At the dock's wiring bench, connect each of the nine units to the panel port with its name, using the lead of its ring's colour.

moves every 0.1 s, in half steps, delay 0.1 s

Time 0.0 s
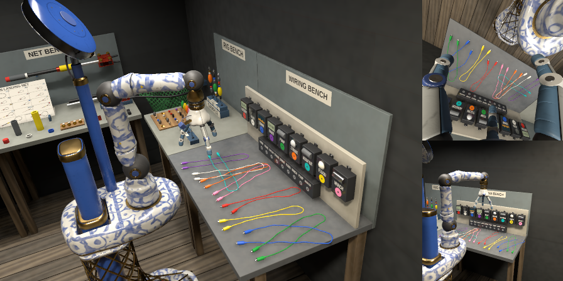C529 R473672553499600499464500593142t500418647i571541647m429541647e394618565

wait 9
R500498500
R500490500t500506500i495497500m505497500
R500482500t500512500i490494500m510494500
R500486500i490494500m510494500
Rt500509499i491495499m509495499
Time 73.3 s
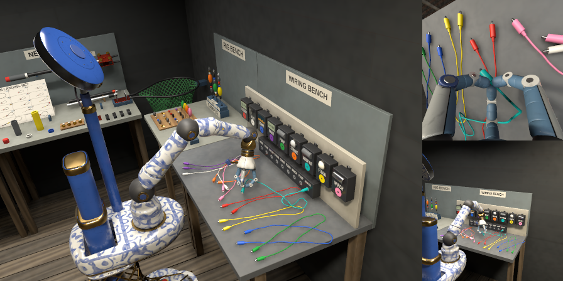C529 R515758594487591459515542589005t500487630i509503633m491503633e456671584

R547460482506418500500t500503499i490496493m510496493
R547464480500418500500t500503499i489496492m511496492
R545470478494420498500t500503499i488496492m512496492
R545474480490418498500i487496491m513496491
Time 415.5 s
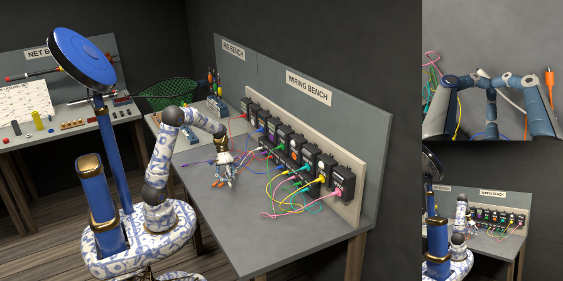C529 R496759612510590458475544586003t500489629i508502632m492502632e444657588

R512458611528444503500t500503499i489496493m511496493
R511466609528442499500t500504499i488496492m512496492
R511472609528440495500i487495491m512495491
R512474611528438491500t500505498i486495490m513495490
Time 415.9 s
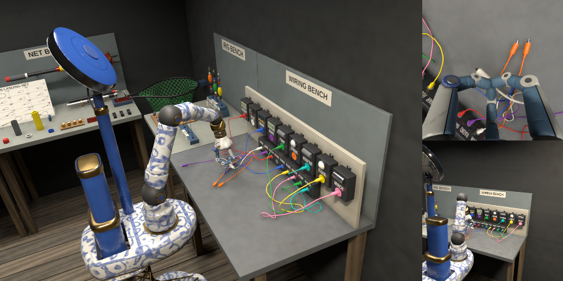C529 R499749639521597485436525573001t500490629i508502632m492502632e442656587

R514476611527438487500t500506497i485494489m514494489
R515478609525440481500i485494488m515494489
R516478611523440477500t500507496i484493487m516493487
R516480613521442475500m517493487
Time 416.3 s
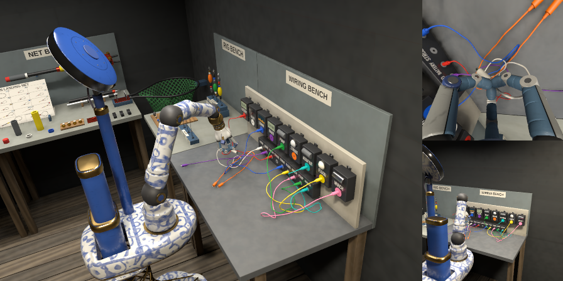C529 R502744663531594514412522542001t500491630i507502633m492502633e444658589

R520482613519446471500t500508496i482493486m517493486
R524482615518448469500t500508495i482492485m518492485
R530484614518452469500t500509495i481492484m519492484
R543486608516458469500t500509494i480491483m520491483
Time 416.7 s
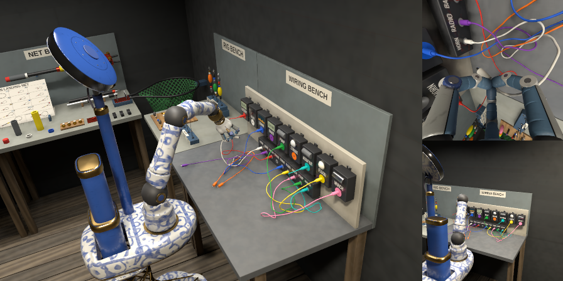C529 R506740685537585536407536512001t500491630i508502633m492502633e448661593

R551490593511468473500t500510494
R559496567509480480500i480491482
R554500541506490490500t500510493i479491482m520491482
R541500522
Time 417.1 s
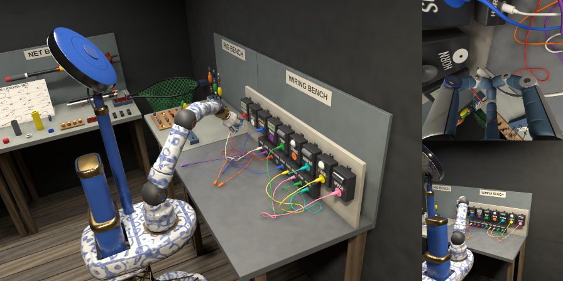C529 R518737706542574552415552493000t500491631i507502634m492502634e458672603

R524500509502500498500
R510500503
hold
hold
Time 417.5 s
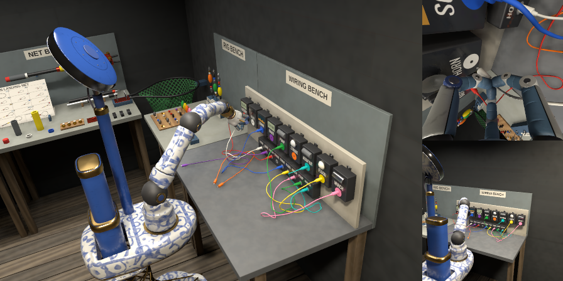C529 R522737708542574553416553493000t500491631i507502634m492502634e460674604

hold
hold
R502500500
R506500502
R508502504
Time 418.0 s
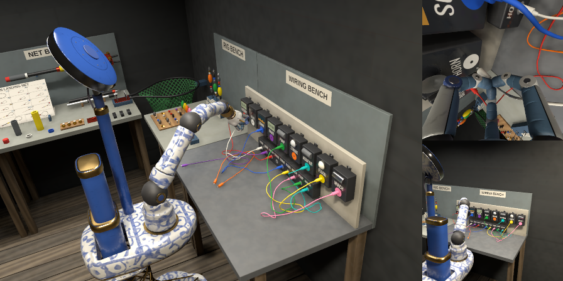C529 R523737708542573553416553493000t500491631i507502634m492502634e461674604

R508502504
R508500504
R510500503
R510502503
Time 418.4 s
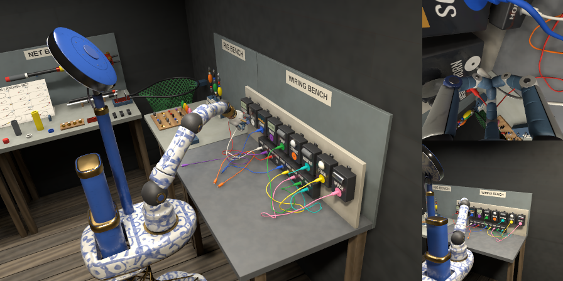C529 R525737709542573553416553493000t500491631i507502634m492502634e462676605

R508500504
R508498504
R508498504
R508500502
